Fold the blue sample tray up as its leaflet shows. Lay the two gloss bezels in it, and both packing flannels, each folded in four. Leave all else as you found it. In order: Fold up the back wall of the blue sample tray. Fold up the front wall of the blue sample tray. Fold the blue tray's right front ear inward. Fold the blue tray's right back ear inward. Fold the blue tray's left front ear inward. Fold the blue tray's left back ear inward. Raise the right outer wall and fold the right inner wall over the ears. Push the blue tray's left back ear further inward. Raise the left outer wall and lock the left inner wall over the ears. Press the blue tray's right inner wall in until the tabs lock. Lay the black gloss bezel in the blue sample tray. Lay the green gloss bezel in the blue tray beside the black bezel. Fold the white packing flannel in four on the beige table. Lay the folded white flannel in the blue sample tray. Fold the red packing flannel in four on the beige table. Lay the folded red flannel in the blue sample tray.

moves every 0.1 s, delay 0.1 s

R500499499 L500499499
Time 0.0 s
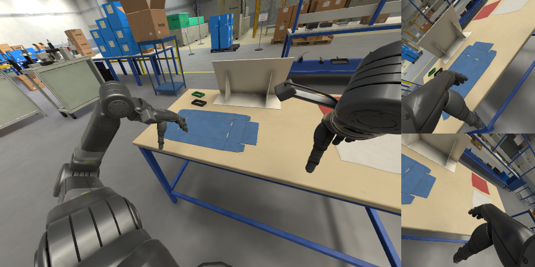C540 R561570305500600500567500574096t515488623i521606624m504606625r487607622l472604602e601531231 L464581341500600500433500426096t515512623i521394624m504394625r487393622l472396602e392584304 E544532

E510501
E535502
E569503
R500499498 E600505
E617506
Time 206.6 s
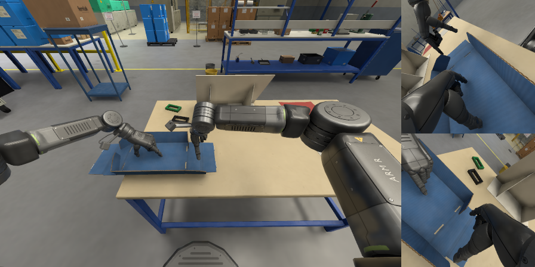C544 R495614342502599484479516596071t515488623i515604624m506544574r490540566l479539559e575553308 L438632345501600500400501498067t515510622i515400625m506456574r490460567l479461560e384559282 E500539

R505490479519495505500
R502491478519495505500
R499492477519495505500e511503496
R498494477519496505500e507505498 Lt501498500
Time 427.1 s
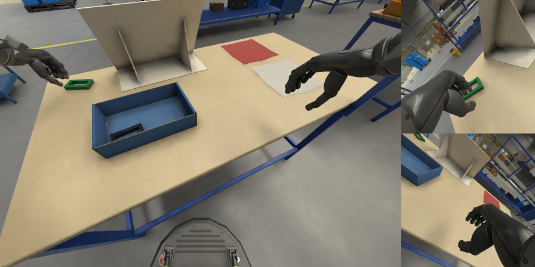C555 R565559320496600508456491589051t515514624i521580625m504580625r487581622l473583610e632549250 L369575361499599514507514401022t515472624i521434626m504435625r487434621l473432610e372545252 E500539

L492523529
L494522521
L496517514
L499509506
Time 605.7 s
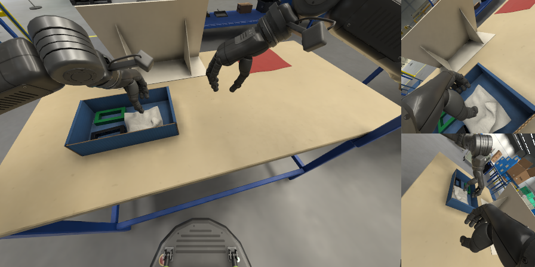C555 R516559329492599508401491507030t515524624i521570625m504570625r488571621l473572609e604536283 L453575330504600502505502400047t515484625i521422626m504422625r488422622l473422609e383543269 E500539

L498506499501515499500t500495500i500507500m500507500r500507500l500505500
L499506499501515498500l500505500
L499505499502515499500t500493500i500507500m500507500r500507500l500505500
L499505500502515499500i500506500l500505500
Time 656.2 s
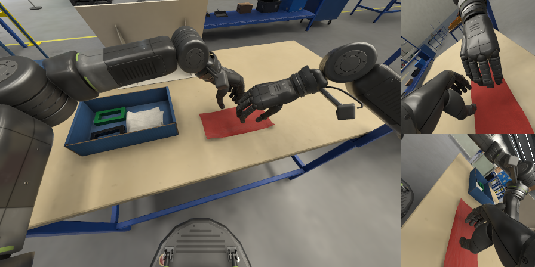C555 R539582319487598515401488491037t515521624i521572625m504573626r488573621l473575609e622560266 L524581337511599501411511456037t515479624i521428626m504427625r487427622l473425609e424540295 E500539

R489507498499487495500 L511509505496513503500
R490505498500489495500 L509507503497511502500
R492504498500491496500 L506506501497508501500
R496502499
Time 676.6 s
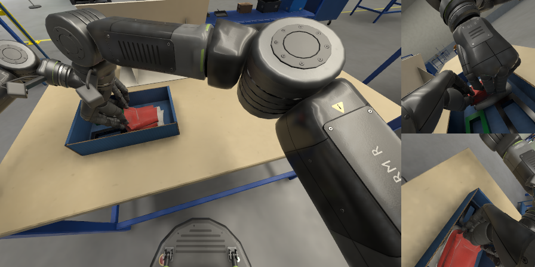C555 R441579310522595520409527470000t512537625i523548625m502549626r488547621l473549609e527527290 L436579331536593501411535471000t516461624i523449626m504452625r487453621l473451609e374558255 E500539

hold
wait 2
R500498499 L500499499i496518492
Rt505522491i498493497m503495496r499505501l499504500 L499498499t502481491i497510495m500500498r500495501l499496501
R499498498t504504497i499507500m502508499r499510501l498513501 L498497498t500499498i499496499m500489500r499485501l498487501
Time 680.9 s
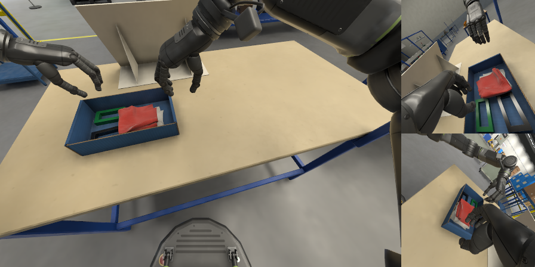C555 R487555321495599510402497481041t515519624i521575625m504575625r487576622l473578609e581526292 L422560327518598504418517445026t516473624i521433625m504433625r487433622l473430610e370549247 E500539

Lt549457477i504442486m500445498r497458499l495485499
Lt534444462i504444476m500433484r496443490l490464489
Lt501444456i503463477m501448478r496440474l490457480
Lt487463470i502482484m501474484l493466479
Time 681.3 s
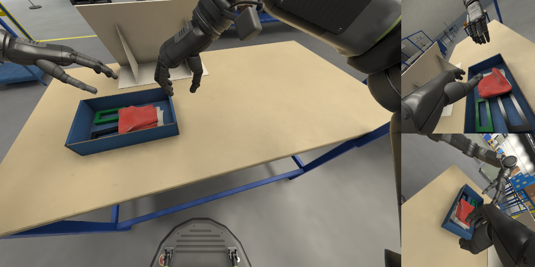C555 R487555321495599510402497481041t515519624i521575625m504575625r487576622l473578609e581526292 L422560327518598504418517445039t571423595i525369609m504368619r484381618l464403604e370549247 E500539

Lt491486488i501495495m500489491r500491492l499489492
Lt496499502i501503504m500503502r501502501l500498498
Lt498508510i501512511m500550519r502527517l501509507
Lt490515516i502523517m501596498r505578510l506542515
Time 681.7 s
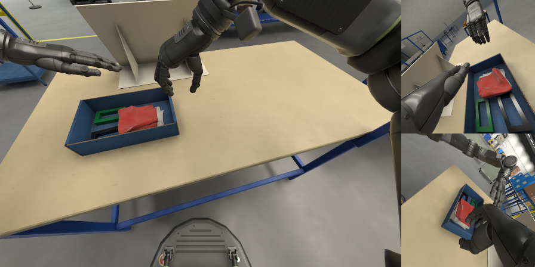C555 R487555321495599510402497481041t515519624i521575625m504575625r487576622l473578609e581526292 L422560327518598504418517445025t558399577i527361603m504357612r483362604l461382591e370549247 E500539

Lt481519515i502522515m501592456r507597470l514575493
Lt479515509i501517510m500552443r505567443l515567460
Lt485508504i500510505r502522452l517531454
Lt493504500m500501488
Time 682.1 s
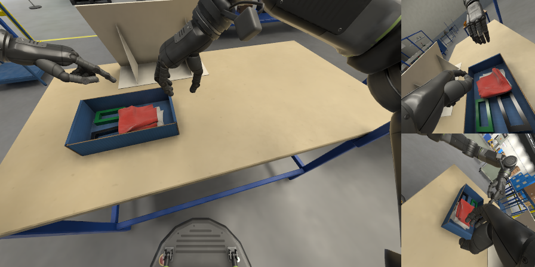C555 R487555321495599510402497481041t515519624i521575625m504575625r487576622l473578609e581526292 L422560327518598504418517445000t536419594i529387620m505460574r490463572l478462572e370549247 E500539

Lt499503501m500500493r500500495l499500490
R502499499t500497500i500503500m500503500r500503500l500503500 Lt500502500m500499495r500500498l499499497
R510499502500501501500t500496500i500504500m500504500r500504500l500504500 L506498499500497502500r500499496l500500497
R518499505499503501500i500502500m500502500r500503500l500502500 L511498499500494504500
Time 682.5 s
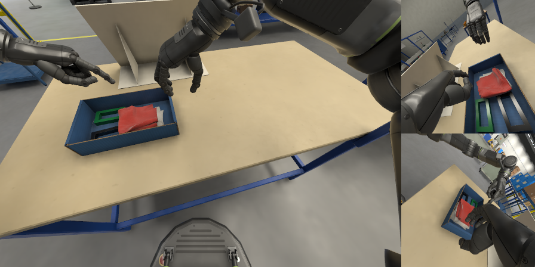C555 R488555321495599510402497481044t515518624i521577625m504577625r487577622l473579609e581526292 L422560327518598504418517445000t533422595i529390622m506460564r490463562l477462556e370549247 E500539

R527499508499504501500t500493500i500506500m500506500r500506500l500506500 L517497499500491505500l501500499
R532499509499505501500t500497500i500502500m500502500r500502500l500502500 L519496499500490506500e502492504
R534500510500505501500t500493500i500507500m500506500r500506500l500506500 L520496499500489506500
R533500510499506501500t500498500i500502500m500502500r500502500l500502500 L520497499499489507500
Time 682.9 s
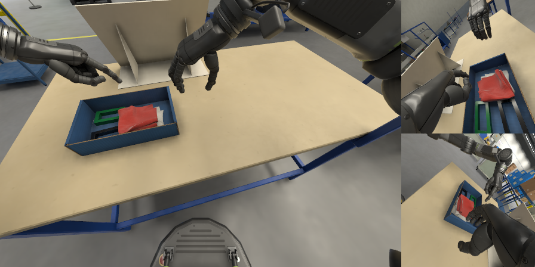C555 R497555324494599509401495487054t515512624i521581625m504582625r487582622l473584610e588528291 L427560327510599505424512436000t533422595i529390622m506460564r490462559l478463555e370547248 E500539

R533500511499506500500t500493500i500507500m500507500r500507500l500503500e520502490 L520498500499489506500
R533501511499505500500t500498500i500502500m500502500r500502500 L520499500499489506500
R533501512500505501500t500494500i500506500m500506500r500506500l500506498 L519500500500489507500
R533501512500505501500t500498500i500502500m500502500r500502500l500503499 L520501499500489507500
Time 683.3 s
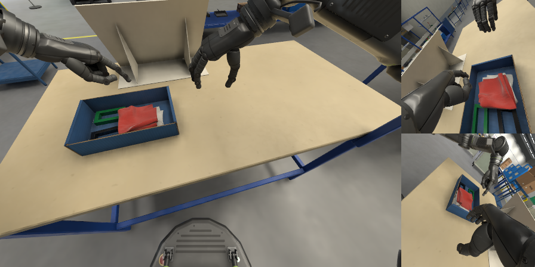C555 R510556329494599508400495494065t515507624i521587625m504587625r487587622l473589609e596530287 L434560327501600505434505425000t533422595i529390622m506460564r490462559l478463555e372544252 E500539

R533501512499506501500t500493500i500507500m500507500r500507500l500506498 L519502500500489507500
R533502512499506500500t500489500i500511500m500511500r500511500l500508497 L519505500499489506500
R532502512499505501500t500485499i500511500m500515500r500515500l499511495 L517508500499489507500
R531502512499505501500t500489499i500508500m500511500r500511499e512503492 L515510500499489507500
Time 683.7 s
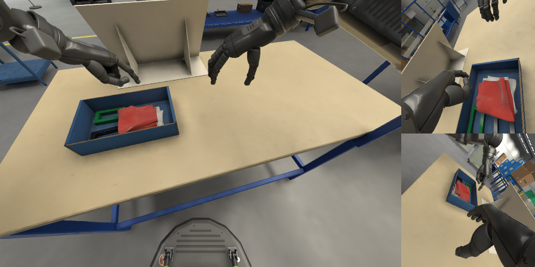C555 R522557334494599508400493502087t515496624i521598626m504598626r487598622l473597606e603533284 L441561327492600503446498416000t533422595i529390622m506460564r490462559l478463555e375542258 E500539

R527501510499504501500i500505499l499506497 L513512500500489507500
R520501507500503500500i500503499 L511514501500490506500
R510499503 L508515500500490506500
L506516500499489507500
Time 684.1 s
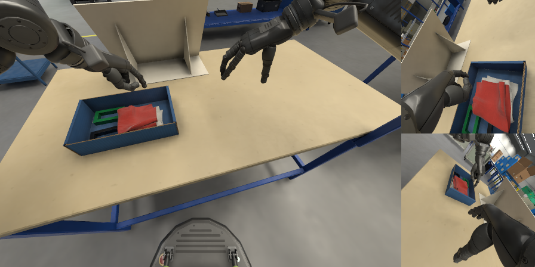C555 R531557338493599507401492507096t515488623i521605624m504606626r487606621l472604602e607534281 L445566328483599501459494409000t533422595i529390622m506460564r490462559l478463555e379540264 E500539

R500499499 L505517500499489507500e511497513
L504517501499489507500e513497514
L503516501500489506500e511498512
R500499499500501500500 L502517500500489506500
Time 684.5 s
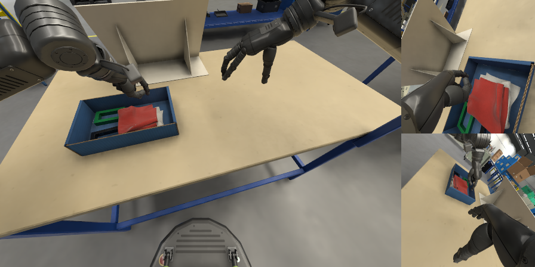C555 R531558338493599507401492507096t515488623i521605624m504606626r487607621l472604602e607534281 L446573328474597496473489404000t533422595i529390622m506460564r490462559l478463555e383540269 E500539

R500499499 L502517500500489507500
L501516500499490507500
L501514500499491506500
L500510500500493504500
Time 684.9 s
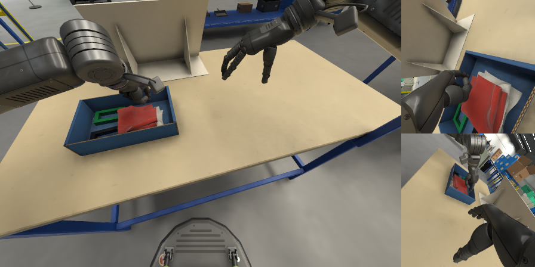C555 R531558338493600507401492508096t515488623i521605624m504606626r487607621l472604602e607534280 L447580328467594491488487402000t533422595i529390622m506460564r490462559l478463555e388540274 E500539

L500505500
hold
hold
hold
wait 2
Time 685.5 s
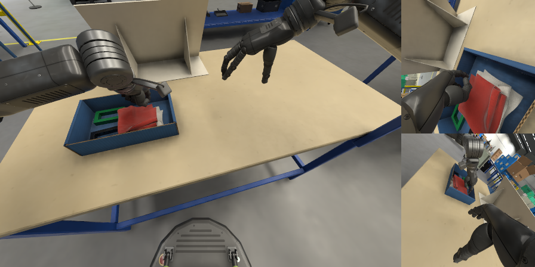C555 R531558338493599507401492508096t515488623i521605624m504606626r487607621l472604602e607534280 L447582329465593490493487401000t533422595i529390622m506460564r490462559l478463555e390540276 E500539

L499499499
hold
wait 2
L499502500
L499504500
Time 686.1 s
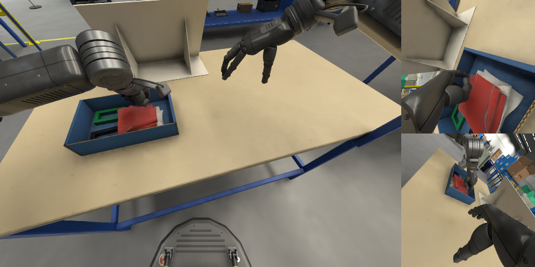C555 R531558338493599507401492508096t515488623i521605624m504606626r487607621l472604602e607534280 L446582329465593490493487401000t533422595i529390622m506460564r490462559l478463555e390541276 E500539

L499506501
L499506501
L499507501
L499506500
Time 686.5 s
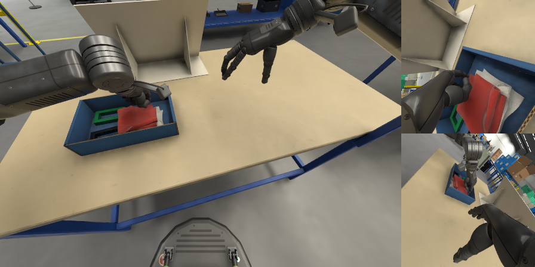C555 R531558338493600507401492508096t515488623i521605624m504606626r487607621l472604602e607534280 L446584329465593490493487401000t533422595i529390622m506460564r490462559l478463555e390542276 E500539

L499504500
L499501500500500500500
L500499499
hold
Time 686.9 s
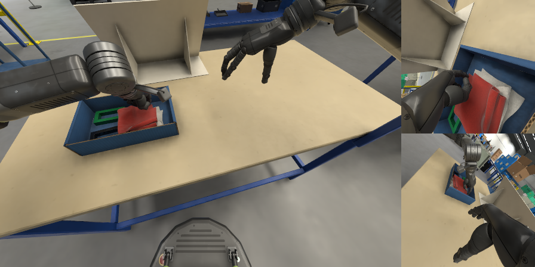C555 R531558338493600507401492508096t515488623i521605624m504606626r487607621l472604602e607534280 L446586330465593490493487401000t533422595i529390622m506460564r490462559l478463555e389543276 E500539

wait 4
L500500500
hold
hold
L500500499
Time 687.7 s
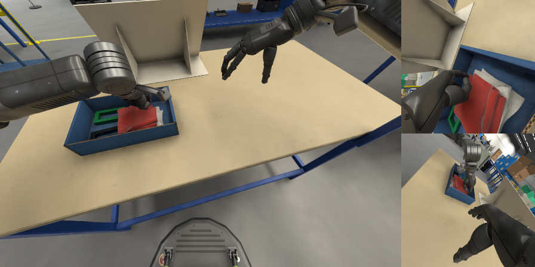C555 R531558338493599507401492508096t515488623i521605624m504606626r487607621l472604602e607534280 L446587330465593490493486401000t533422595i529390622m506460564r490462559l478463555e389543276 E500539

hold
L500501499
hold
hold
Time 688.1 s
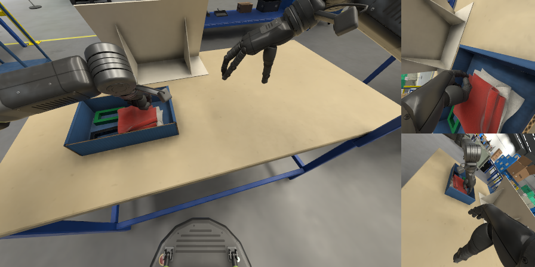C555 R531558338493599507401492508096t515488623i521605624m504606626r487607621l472604602e607534280 L446587330465593490493486401000t533422595i529390622m506460564r490462559l478463555e389543276 E500539

L500500499
hold
L500501499
hold
hold
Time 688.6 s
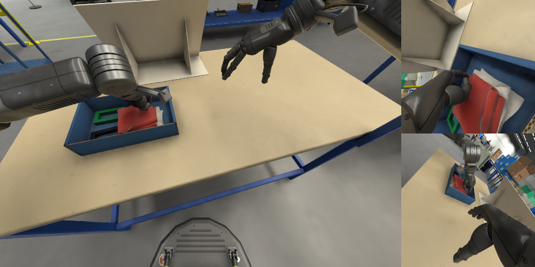C555 R531558338493599507401492508096t515488623i521605624m504606626r487607621l472604602e607534280 L446588330465593490493487401000t533422595i529390622m506460564r490462559l478463555e389543276 E500539

hold
L500500499
hold
Li500500499
L499500499
hold
L500500499
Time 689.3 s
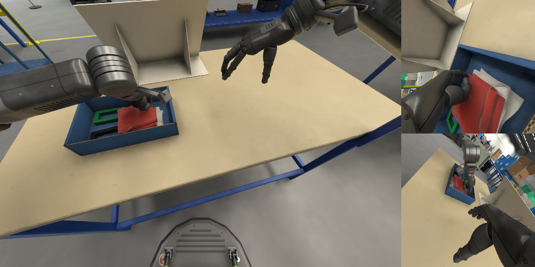C555 R531558338493599507401492508096t515488623i521605624m504606626r487607621l472604602e607534280 L446588330465593490493487401000t533422595i528390621m506460564r490462559l478463555e389544276 E500539

L500500499
hold
L500499499i501500501
hold
Li501501501
hold
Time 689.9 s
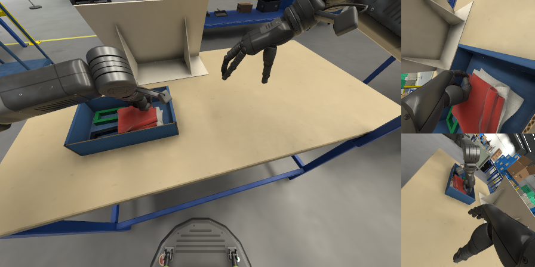C555 R531558338493599507401492508096t515488623i521605624m504606626r487607621l472604602e607534280 L446588330465593490493487401000t533422595i529390621m506460564r490462559l478463555e389544276 E500539

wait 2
L501499499
L503500499
L504500499
L505500499
L505499499
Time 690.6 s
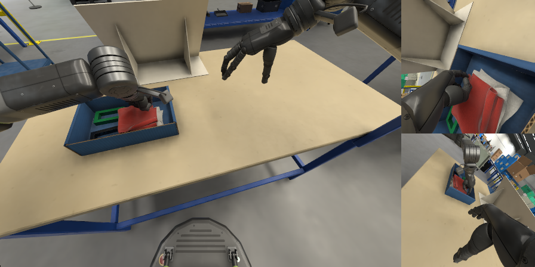C555 R531558338493600507401492508096t515488623i521605624m504606626r487607621l472604602e607534280 L446588330465593490493487401000t533422595i528390622m506460564r490462559l478463555e390544276 E500539

L505499498i502500500
L504499498
L503500497
L503500497i501501499
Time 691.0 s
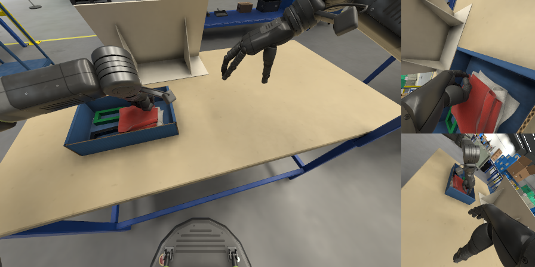C555 R531558338493600507401492508096t515488623i521605624m504606626r487607621l472604602e607534280 L448588330465593490493487401000t533422595i529390622m506460564r490462559l478463555e391544277 E500539

L503500497
L504499498
L504499498i501502501
Li501502501
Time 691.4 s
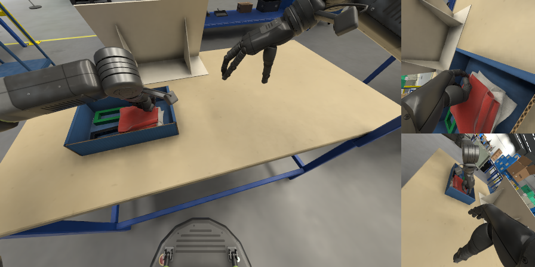C555 R531558338493599507401492508096t515488623i521605624m504606626r487607621l472604602e607534280 L449588329465593490493487401000t533422595i529390620m506460564r490462559l478463555e392544278 E500539

Li501502501
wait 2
L500496499
L499493500
L499490501i500499501
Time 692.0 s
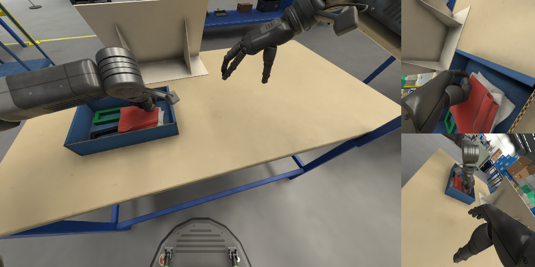C555 R531558338493599507401492508096t515488623i521605624m504606626r487607621l472604602e607534280 L450588329465593490493487401000t533422595i529391621m506460564r490462559l478463555e392543278 E500539

L499489501i499498500
L499485500500503498500
L499480499500505496500
L496473498501508495500
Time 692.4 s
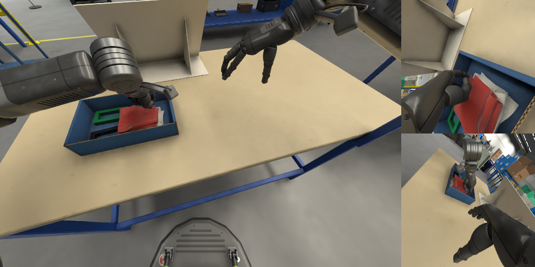C555 R531558338493599507401492508096t515488623i521605624m504606626r487607621l472604602e607534280 L450584329465593490492486401000t533422595i529390622m506460564r490462559l478463555e392542278 E500539

L494470497502509494500
L491469496502510493500
L490470495501509493500
L486471494501510493500e481496479
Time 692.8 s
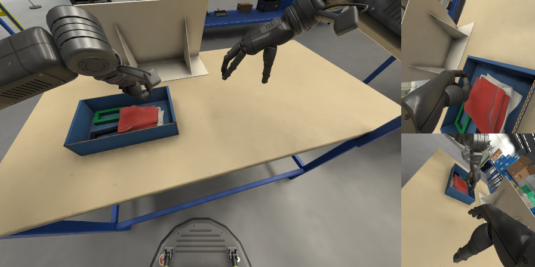C555 R531558338493599507401492508096t515488623i521605624m504606626r487607621l472604602e607534280 L448574329472596495480489403000t533422595i529390621m506460564r490462559l478463555e387540273 E500539

L483473493501510493500e481496477
L480475493502510493500
L479477492502509493500
L476481491501509493500
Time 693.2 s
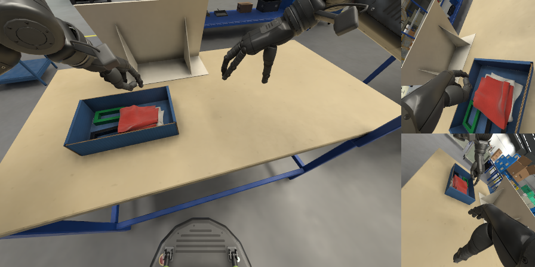C555 R531558338493599507401492508096t515488623i521605624m504606626r487607621l472604602e607534280 L443564327480598500466494406000t533422595i529390621m506460564r490462559l478463555e380539264 E500539

L474483491501510493500
L472486491501510493500
L471488491501510493500
L471490490501509493500
